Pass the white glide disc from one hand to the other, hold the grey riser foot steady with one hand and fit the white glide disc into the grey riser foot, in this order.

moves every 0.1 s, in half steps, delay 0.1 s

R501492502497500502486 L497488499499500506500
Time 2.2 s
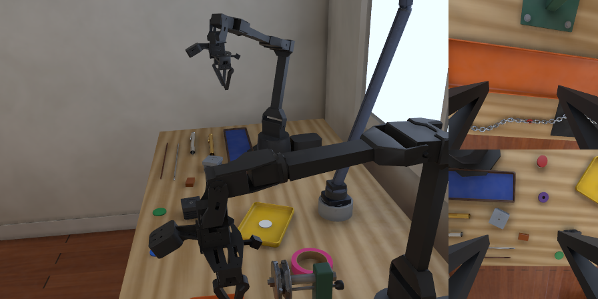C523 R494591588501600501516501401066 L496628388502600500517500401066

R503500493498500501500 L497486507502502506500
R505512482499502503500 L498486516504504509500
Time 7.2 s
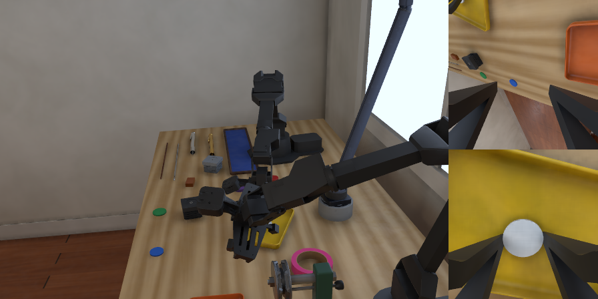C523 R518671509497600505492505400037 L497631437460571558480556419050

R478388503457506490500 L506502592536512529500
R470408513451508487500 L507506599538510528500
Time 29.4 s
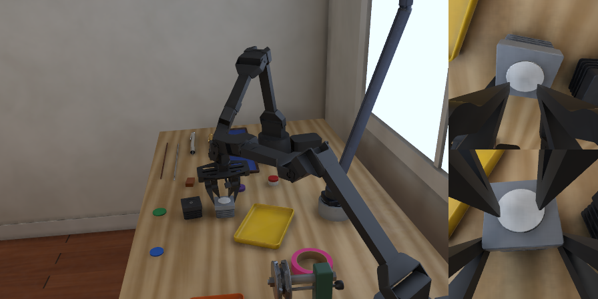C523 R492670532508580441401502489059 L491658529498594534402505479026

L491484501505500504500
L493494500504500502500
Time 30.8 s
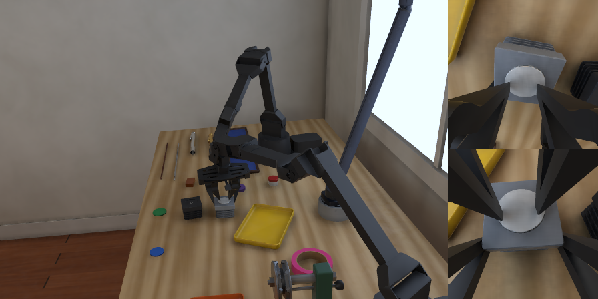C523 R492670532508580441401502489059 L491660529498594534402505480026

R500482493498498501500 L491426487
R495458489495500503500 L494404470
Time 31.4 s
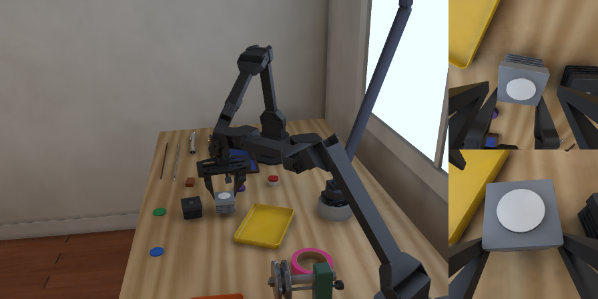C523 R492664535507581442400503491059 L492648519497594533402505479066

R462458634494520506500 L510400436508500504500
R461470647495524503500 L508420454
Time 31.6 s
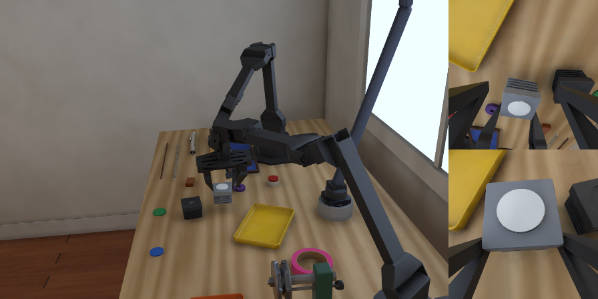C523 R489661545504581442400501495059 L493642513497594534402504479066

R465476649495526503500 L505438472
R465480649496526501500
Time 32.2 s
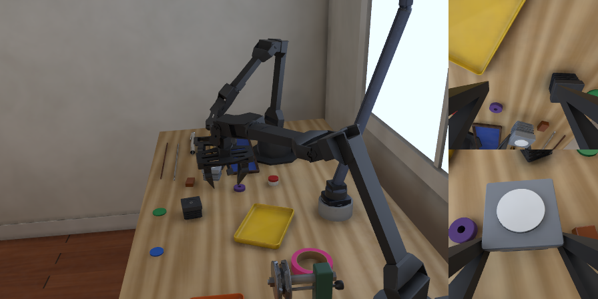C523 R481660580493581441401502515059 L494639510498594534402505479066

R448494646497524502500
R445500643497524502500
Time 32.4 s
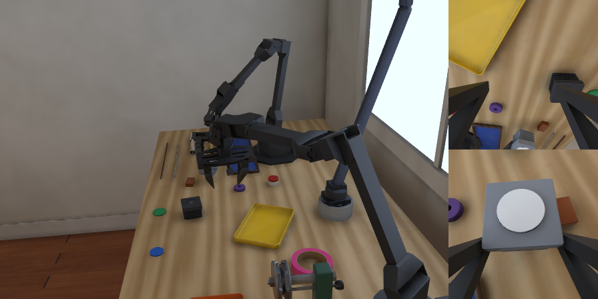C523 R477660592489580442402502521059 L494639510498594534402505479066

R456516624496522501500
R470534599496518498500
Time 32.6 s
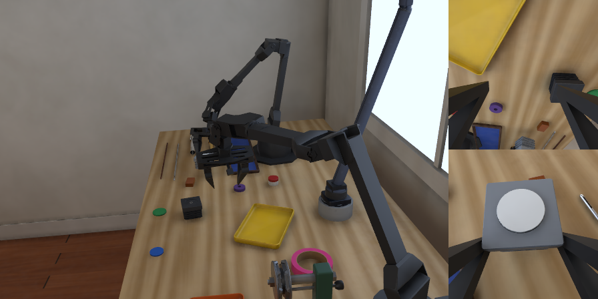C523 R474662603485580442404502527059 L494639510498594534402505479066

R485540563
R492538532
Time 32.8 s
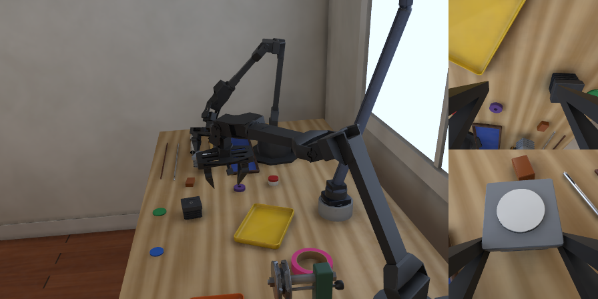C523 R472665609484580442405503530059 L494639510498594534402505479066

R498530511
R498518504
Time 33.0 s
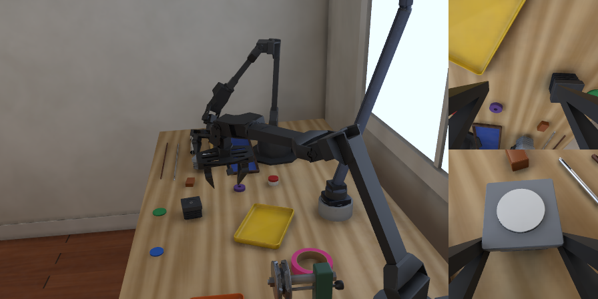C523 R472668611484580442405503530059 L494639510498594534402505479066

hold
hold
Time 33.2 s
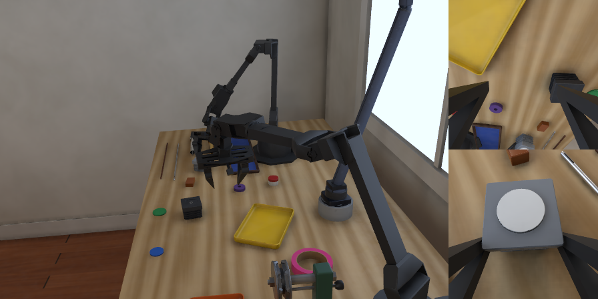C523 R472669610484579441405503531059 L494639510498594534402505479066

hold
R498500504500502500510
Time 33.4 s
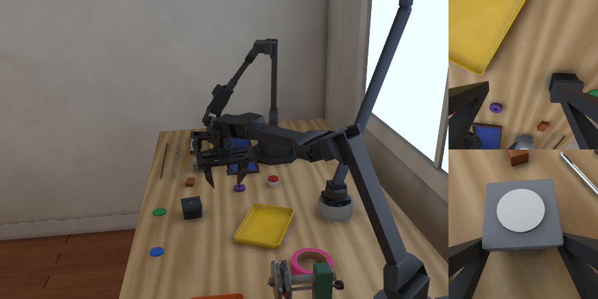C523 R472669610484579441405503531059 L494639510498594534402505479066

hold
hold
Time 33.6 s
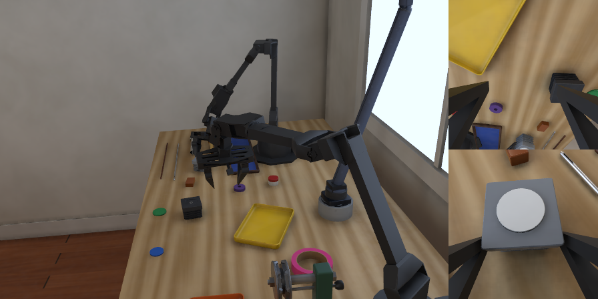C523 R472669610484579441405503531066 L494639510498594534402505479066

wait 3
R496496505
R491484508501502504500
R487468513502502506500
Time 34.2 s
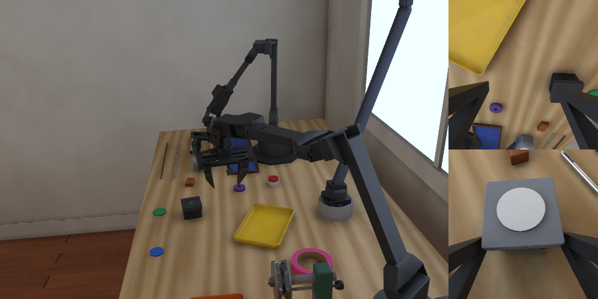C523 R472669611484580442405504531066 L494639510498594534402505479066

R488454522
R491440533
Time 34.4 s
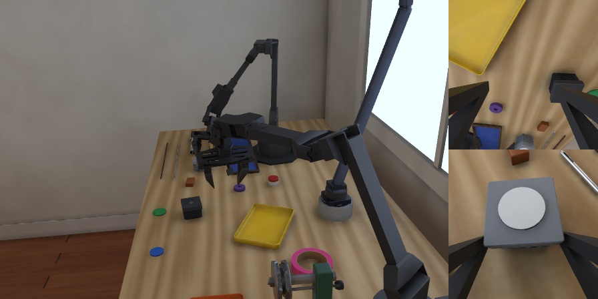C523 R472667612484580442405503531066 L494639510498594534402505479066

R499424544502502506500
R504408553503502505500
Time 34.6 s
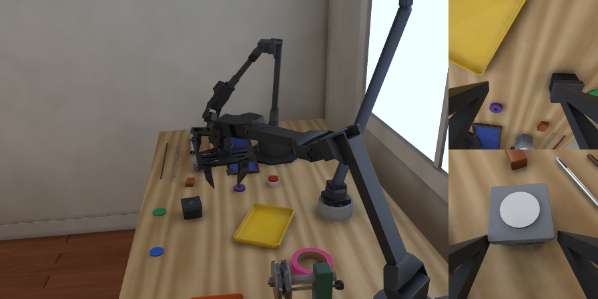C523 R473663614484580442405503531066 L494639510498594534402505479066

R507398553503502505500
R507398550503502505500
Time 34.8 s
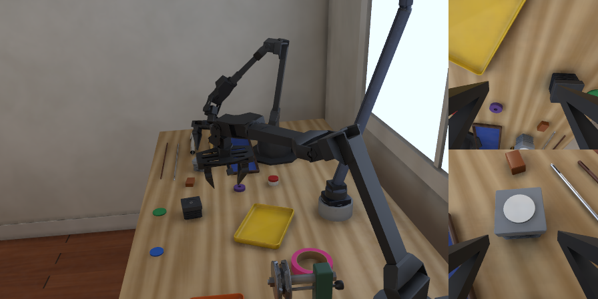C523 R474656618483580442405503532066 L494639510498594534402505479066

R506414542
R504432531
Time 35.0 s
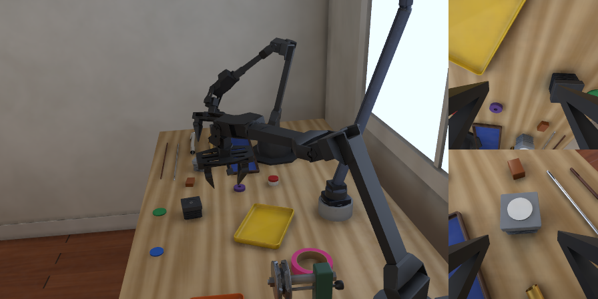C523 R475650621483580443405503532066 L494639510498594534402505479066

R500454522
hold
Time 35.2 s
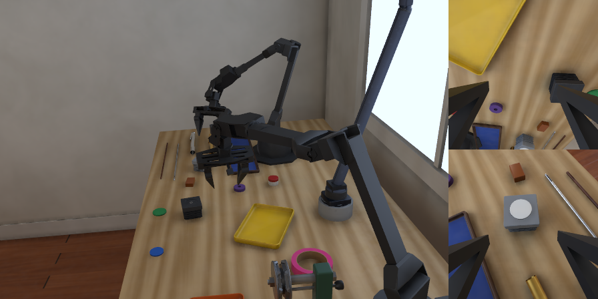C523 R476646623483580443405503532066 L494639510498594534402505479066

hold
hold
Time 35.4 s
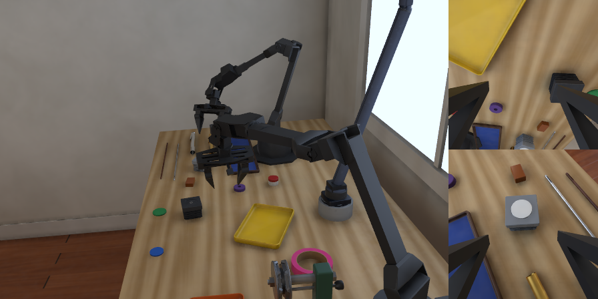C523 R477646623484580443405503532066 L494639510498594534402505479066

hold
hold
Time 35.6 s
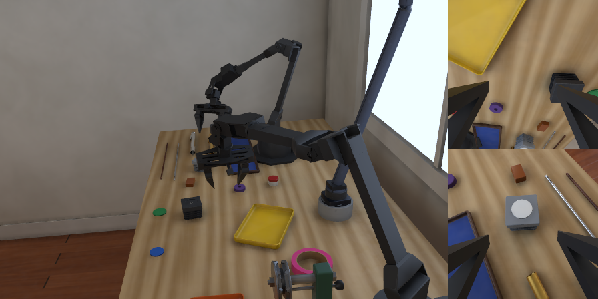C523 R477646623484580443405503531066 L494639510498594534402505479066

hold
hold
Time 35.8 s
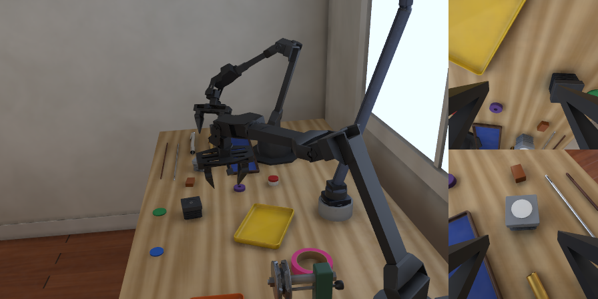C523 R477646623484580443405503531066 L494639510498594534402505479066

hold
hold
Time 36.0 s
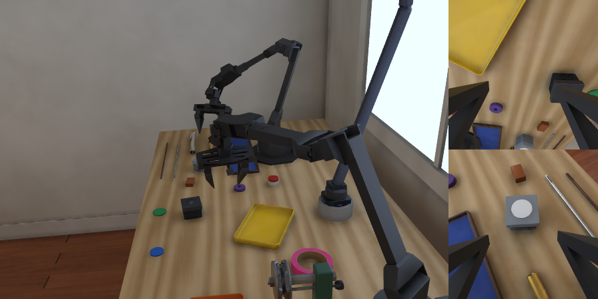C523 R477646623484580443405503531066 L494639510498594534402505479066

hold
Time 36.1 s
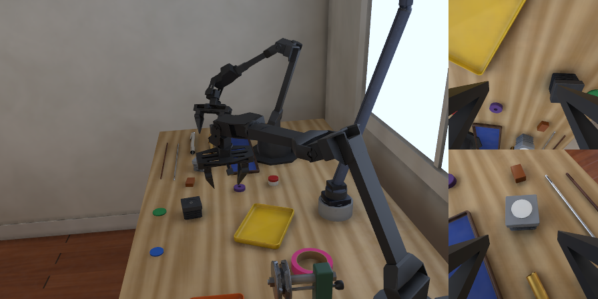C523 R477646623484580443405503531066 L494639510498594534402505479066

hold
hold
hold
hold
hold
hold
hold
hold
hold
hold
hold
hold
hold
hold
hold
hold
hold
hold
hold
hold
hold
hold
hold
hold
hold
hold
hold
R491486504502502503500
hold
hold
hold
hold
hold
hold
hold
hold
hold
hold
hold
hold
hold
hold
hold
hold
hold
hold
hold
hold
hold
hold
hold
hold
hold
hold
hold
hold
hold
hold
hold
hold
hold
hold
hold
hold
hold
hold
hold
hold
hold
hold
hold
R494488502
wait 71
done
